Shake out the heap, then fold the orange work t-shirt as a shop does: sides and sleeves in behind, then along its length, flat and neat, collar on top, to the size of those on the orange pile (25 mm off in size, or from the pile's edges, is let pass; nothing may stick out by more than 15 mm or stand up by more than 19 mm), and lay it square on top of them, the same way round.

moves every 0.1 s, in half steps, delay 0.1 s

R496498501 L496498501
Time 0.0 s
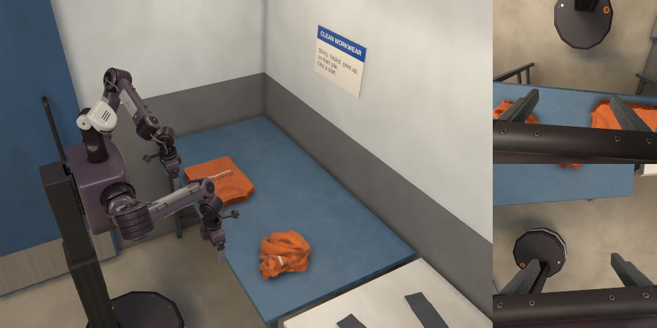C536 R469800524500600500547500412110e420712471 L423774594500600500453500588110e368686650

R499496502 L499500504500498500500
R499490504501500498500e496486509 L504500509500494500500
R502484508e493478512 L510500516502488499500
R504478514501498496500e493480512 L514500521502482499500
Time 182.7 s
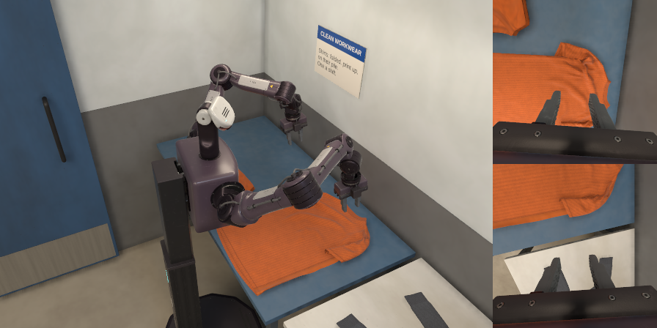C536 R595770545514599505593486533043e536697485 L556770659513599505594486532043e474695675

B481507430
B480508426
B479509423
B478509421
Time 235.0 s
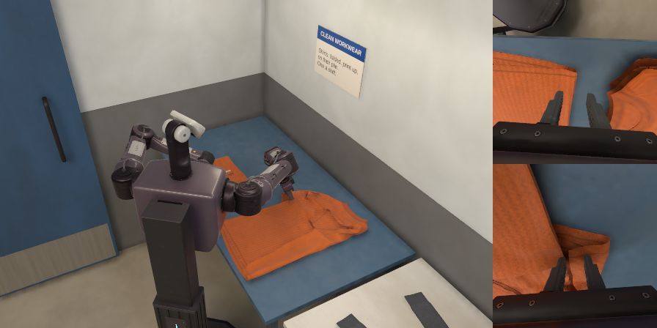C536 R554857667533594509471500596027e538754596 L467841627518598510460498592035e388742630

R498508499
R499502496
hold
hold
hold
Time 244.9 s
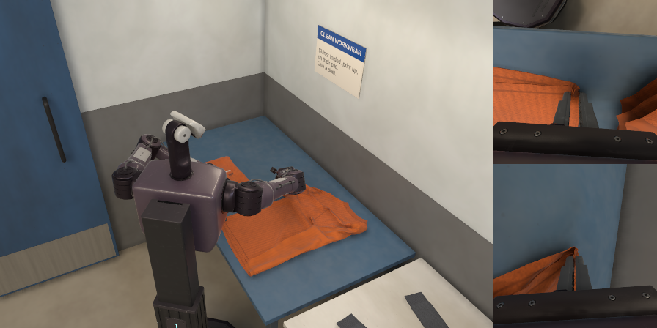C536 R561855700530564571540424552003e545769586 L471861631519598509458500591012e393754629

L500502492
L501500489500500500494
L501502487501500502494
L499502490
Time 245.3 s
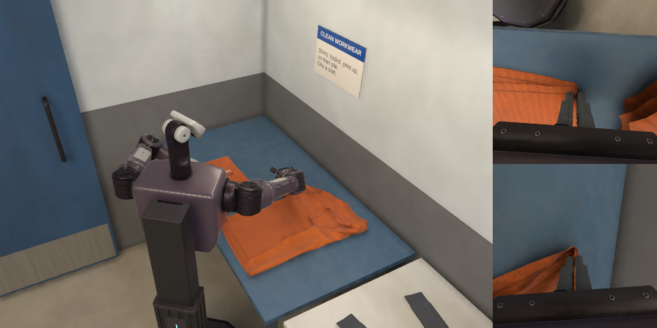C536 R561855700530564571540424552003e545769586 L471861630519598509458500591004e394754629

hold
hold
hold
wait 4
R499494496499498498500 L499500496
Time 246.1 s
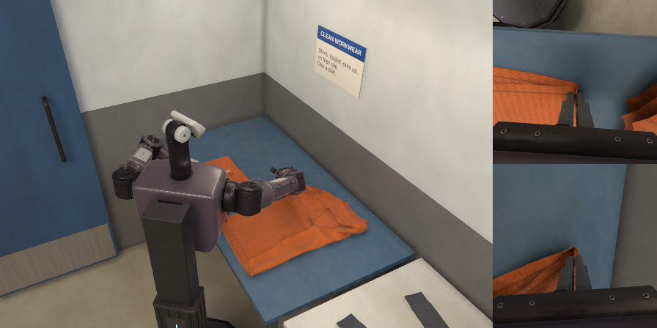C536 R561855700530564571540424552003e545769586 L472861629519598510458499591004e395754629

R500492494497494495500 L498498494
R502488491494490491500 L498496494
R502486491491486488500 L498492494
R503482489488482485500 L500490494499500498500
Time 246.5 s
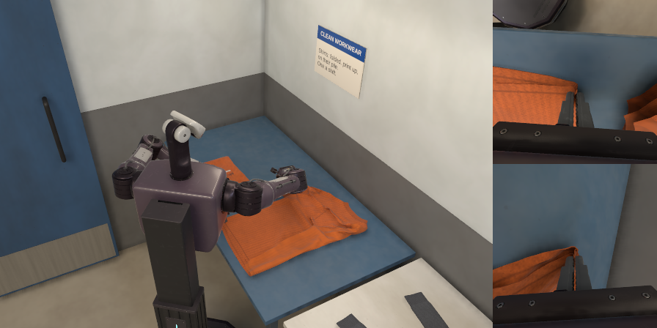C536 R562854700529565570533425557003e547767586 L472860628518598509458499591004e395754629

R505480486487482483500 L500490494
R503480487487480483500e502474508 L500488494
R503482487487480483500 L500488494
R505480488487482483500 L500490494498500501500
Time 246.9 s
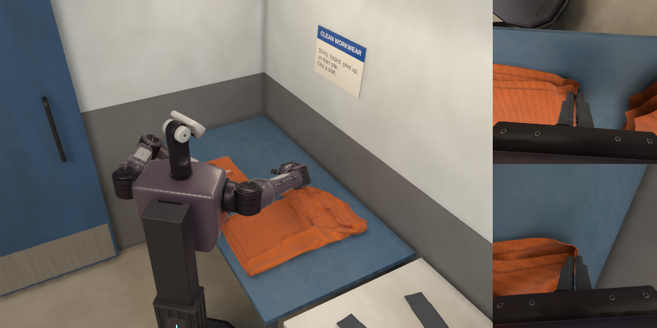C536 R563850697527568568514428567003e549762586 L472858627519598509458500591004e394754629

R505482486485480483500 L500490494e504492501
R505480488487480483500 L498490494e506490500
R505482486487480483500 L498490494
R505480486485480483500 L500488494
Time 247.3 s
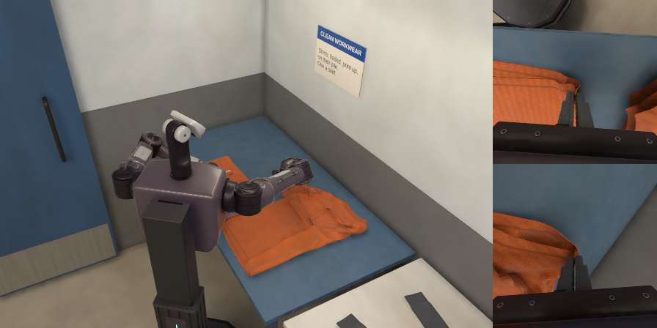C536 R565847695527571565494434575003e551756586 L473856626519598508458500591004e395752629

R505480486485480483500 L500488494
R505482488487482483500 L500490494
R505482486487482483500 L500490494
R503480487487480483500e502494499 L500490492
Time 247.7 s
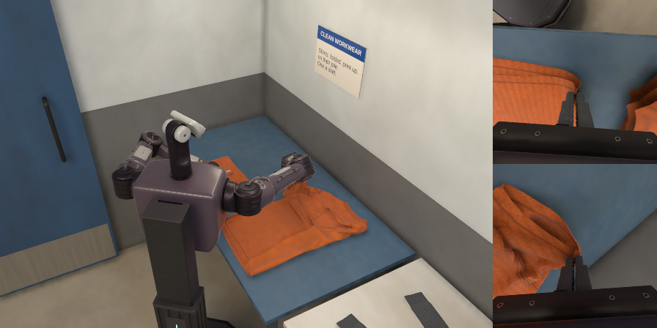C536 R566843693527575561474445579003e552751586 L473854625519598508458501591004e395751630

R507480486487480483500 L500490492
R506484484486478487500 L502492491
R506488484487478489500e503498497 L501492489
R508490481487478489500e505498495 L501494489
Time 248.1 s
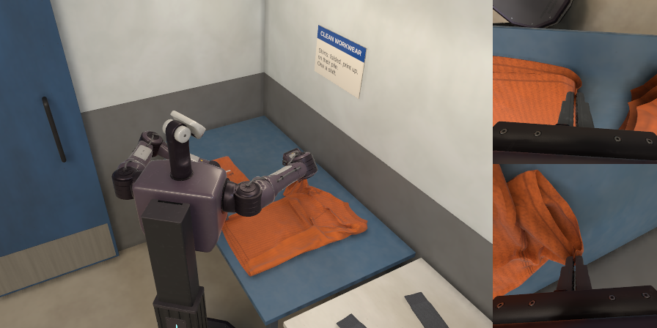C536 R568840690526577558455457578003e554747584 L474852623519598508458500591004e396750630

R505492480486476487500e505500495 L503494489
R506488482486476487500e503498495 L503494489
R505490480487476489500e502496499 L501494489
R506488482487478489500e499488502 L502496491
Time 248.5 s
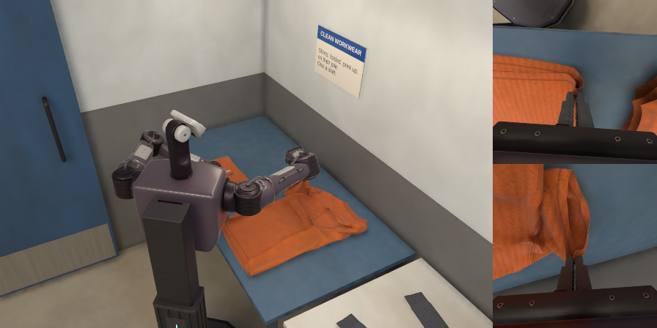C536 R570838686523581554438470572003e556746581 L475851621519598508458500591004e397750629

R507490480485478489500e501496502 L501496489
R508486483487476489500 L503492489
R508490481487476489500 L503494489
R507490480486478487500e499498502 L503494489
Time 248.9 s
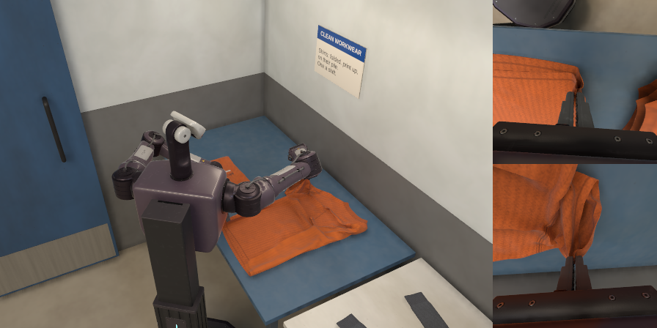C536 R572836682521585549424483562003e557744580 L476850619519598508458500591004e398750629

R507490480486478487500e499502502 L503494489
R508490481487476489500e499502502 L503494487
R508490481487476489500 L501494487
R508488481487478489500 L501494489
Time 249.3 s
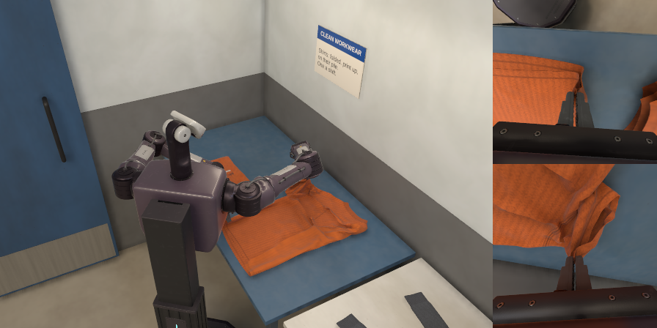C536 R574835679520587544413496548003e558742579 L477849617519598508458500591004e399750629

R508488481487478489500 L502494491
R507488480486476487500 L502494491
R507488480486476487500 L503494489
R508490481487478489500e495500505 L503494489
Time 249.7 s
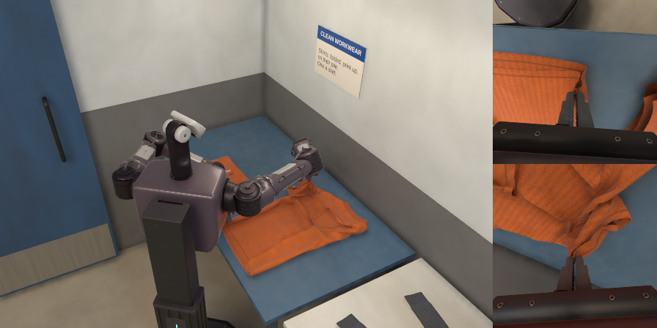C536 R576833675521590538405509531003e558739579 L478848615519598508458500591004e400749629

R508490481487478489500e496506507 L503494489
R507490480485476489500 L503494489
R508488481487476489500 L501494489
R508488481489480488500e497504505 L499496490
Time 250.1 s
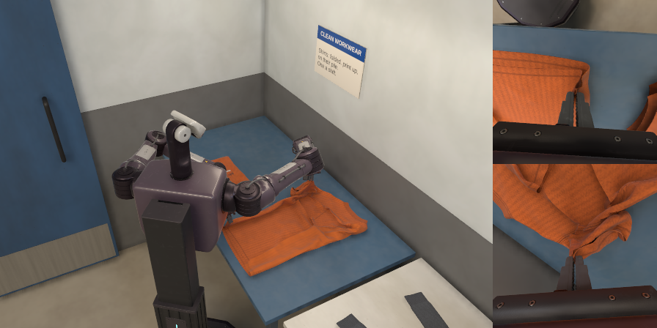C536 R578831671522592533403518515003e558738579 L479847613519598508458500591004e402749629

R506490484489484490500 L502496491
R503494487492488494500 L502496493
R502494491495490495500 L501496496
hold
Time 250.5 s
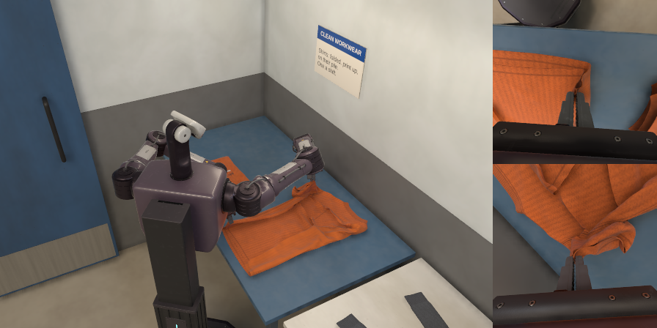C536 R580830668524593529403526499003e559737578 L480846612519598508458500591004e403749629

L497498497
hold
hold
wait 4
R499498490498500501500 L499500496
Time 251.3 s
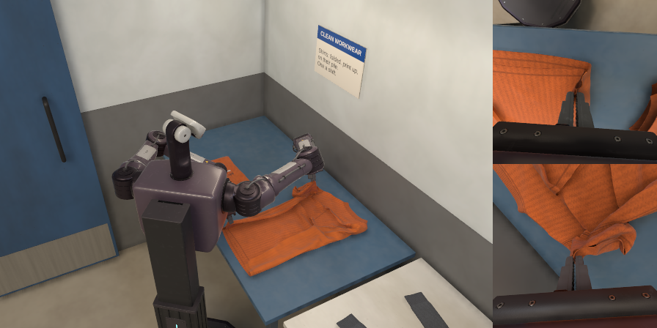C536 R581829668524593529404526498003e559737578 L480846611519598508458500591004e403749629

R503498481496498501500 L502500491
R511498472496498501500 L503500487
R514498465494498502500 L504500484
R518500456492498502500 L505502480
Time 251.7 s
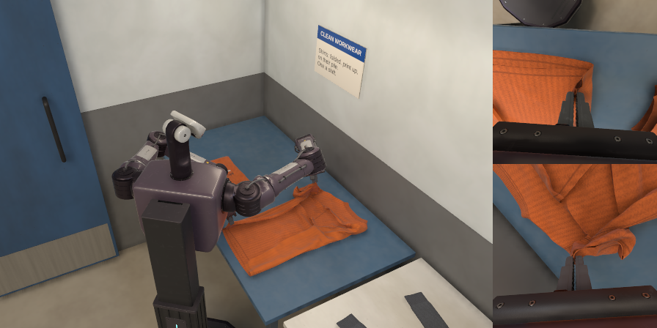C536 R583830664523594526403525496003e560736576 L481847610519598508458500591004e404750628

R518500452490498503500 L507502478
R520500449490498503500e514512482 L507502478
R520498451490500503500 L507502480
R522500449491500504500 L507502480
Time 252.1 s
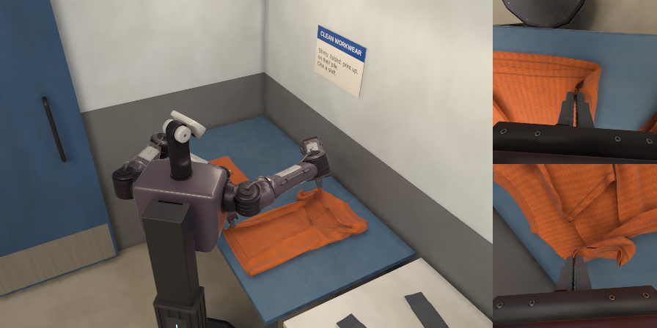C536 R587830654521596520403523493003e564736571 L483847605519598508458501591004e407751628

R518500452493498504500 L507502478e519500495
R518510452493500504500 L505506480
R518518456493502504500 L506508482
R516524457493502504500 L506510484
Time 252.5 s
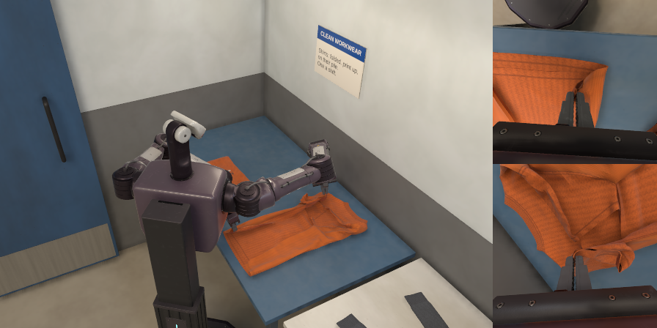C536 R592832643518597514402519492003e567737565 L485849601519598508458500591004e411752627

R516524459495502503500 L504510483
R516524459495502503500 L504510483
R516524457495502505500e507522488 L504510484
R516526457495502505500 L504510484
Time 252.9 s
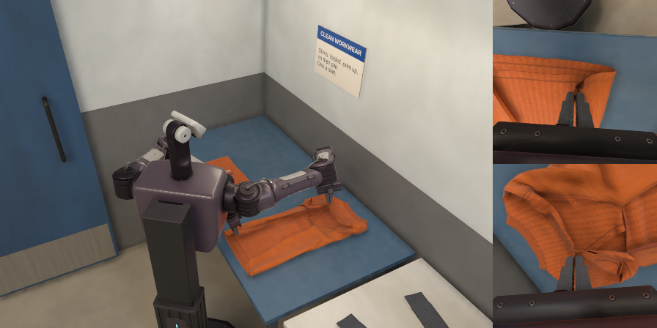C536 R597838635515598510402516493003e569739562 L487851598519598508458500591004e414754626

R516526457495502503500 L504510483
R513528462497502503500 L502512485
R514534465499504502500 L501514487
R512536468499504502500 L501514487
